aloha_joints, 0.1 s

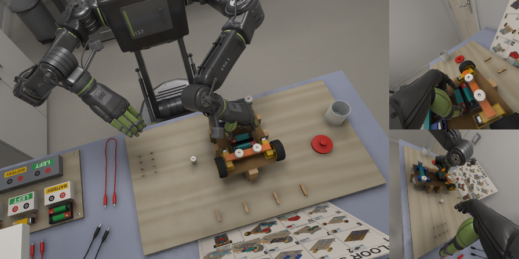R joints 84 39 -47 101 83 -93 12, 491 -138 1060, 0 0 -100, 71 70 0, 96, tips 15 -12 123, 21 106 124, 4 106 125, -13 107 122, -28 104 102. L joints 109 13 -111 64 82 -106 136, 600 179 965, 15 2 -99, 0 -100 -2, 30, tips 15 -15 125, 15 -76 125, 6 -43 74, -10 -40 66, -21 -39 60. Torso joints 327. Base. Camera 930 26 1712, -46 2 -89, 26 96 -11
[1.901, 0.220, -1.946, 1.117, 1.430, -1.850, 2.382, 0.31, 0.015, -0.015, 0.125, 0.015, -0.076, 0.125, 0.006, -0.043, 0.074, -0.010, -0.040, 0.066, -0.021, -0.039, 0.060, 1.464, 0.686, -0.826, 1.759, 1.448, -1.626, 0.214, 1.00, 0.015, -0.012, 0.123, 0.021, 0.106, 0.124, 0.004, 0.106, 0.125, -0.013, 0.107, 0.122, -0.028, 0.104, 0.102, 0.327, 0.000, 0.000, 0.000]

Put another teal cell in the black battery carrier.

[1.897, 0.214, -1.958, 1.111, 1.439, -1.843, 2.381, 0.28, 0.015, -0.018, 0.124, 0.014, -0.076, 0.125, 0.006, -0.043, 0.075, -0.010, -0.040, 0.067, -0.021, -0.038, 0.060, 1.464, 0.686, -0.826, 1.759, 1.448, -1.625, 0.213, 1.00, 0.015, -0.012, 0.123, 0.021, 0.106, 0.124, 0.004, 0.106, 0.125, -0.012, 0.107, 0.122, -0.028, 0.104, 0.102, 0.328, 0.000, 0.000, 0.000]
